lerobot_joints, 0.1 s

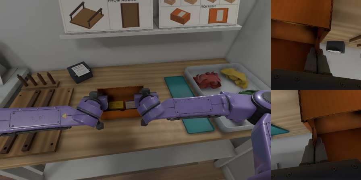R joints 89 42 83 126 -123 -100 122, 546 -97 940, 85 -2 -53, 2 100 -1, 7. L joints 104 44 68 126 -124 -86 122, 552 109 941, 84 -2 -54, 3 100 1, 7. Torso joints 681. Base. Head -7 46. Camera 130 -10 1398, 69 -8 -72, -12 -99 0
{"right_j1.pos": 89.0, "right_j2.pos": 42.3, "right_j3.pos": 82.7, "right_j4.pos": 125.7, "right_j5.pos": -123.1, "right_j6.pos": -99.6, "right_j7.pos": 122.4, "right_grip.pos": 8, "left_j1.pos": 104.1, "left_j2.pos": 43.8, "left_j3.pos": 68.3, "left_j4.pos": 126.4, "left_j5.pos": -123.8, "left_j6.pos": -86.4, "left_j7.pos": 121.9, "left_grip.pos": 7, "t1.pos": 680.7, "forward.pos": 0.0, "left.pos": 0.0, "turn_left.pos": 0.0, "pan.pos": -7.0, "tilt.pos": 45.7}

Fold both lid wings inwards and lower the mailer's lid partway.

{"right_j1.pos": 87.3, "right_j2.pos": 42.8, "right_j3.pos": 81.6, "right_j4.pos": 127.2, "right_j5.pos": -128.5, "right_j6.pos": -100.2, "right_j7.pos": 124.0, "right_grip.pos": 8, "left_j1.pos": 102.2, "left_j2.pos": 44.3, "left_j3.pos": 67.2, "left_j4.pos": 128.0, "left_j5.pos": -130.0, "left_j6.pos": -87.7, "left_j7.pos": 124.9, "left_grip.pos": 4, "t1.pos": 679.5, "forward.pos": 0.0, "left.pos": 0.0, "turn_left.pos": 0.0, "pan.pos": -7.1, "tilt.pos": 45.7}
